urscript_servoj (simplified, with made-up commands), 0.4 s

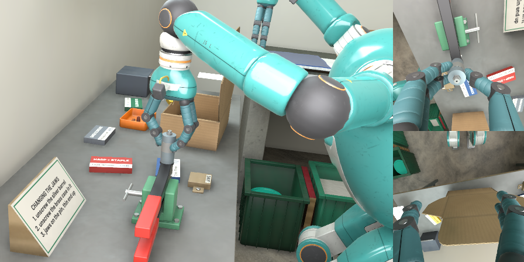R joints 153 63 -75 113 129 -99 -2, 364 -76 279, 0 0 -100, 0 100 0, 126, tips 0 -75 146, 12 74 147, -12 74 147. L joints 76 95 -24 103 99 -106 -155, 476 406 136, 0 1 -100, 99 -13 0, 15, tips 0 16 145, 12 -18 146, -12 -14 146. Torso joints 319. Base. Camera 261 1222 480, 18 -92 -35, -97 -23 10
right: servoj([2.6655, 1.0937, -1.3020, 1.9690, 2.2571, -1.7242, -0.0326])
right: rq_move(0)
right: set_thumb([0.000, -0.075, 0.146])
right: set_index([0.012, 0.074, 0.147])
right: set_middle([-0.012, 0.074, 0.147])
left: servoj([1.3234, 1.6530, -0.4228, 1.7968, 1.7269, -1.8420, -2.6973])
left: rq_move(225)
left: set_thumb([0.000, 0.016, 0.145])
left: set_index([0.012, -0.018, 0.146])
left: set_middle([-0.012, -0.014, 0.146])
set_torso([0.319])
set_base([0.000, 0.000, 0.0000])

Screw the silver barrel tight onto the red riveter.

left: servoj([1.3200, 1.6574, -0.4208, 1.7983, 1.7298, -1.8400, -2.6947])
left: rq_move(211)
left: set_thumb([0.000, 0.021, 0.145])
left: set_index([0.012, -0.022, 0.147])
left: set_middle([-0.012, -0.018, 0.146])
set_base([0.000, 0.000, 0.0002])
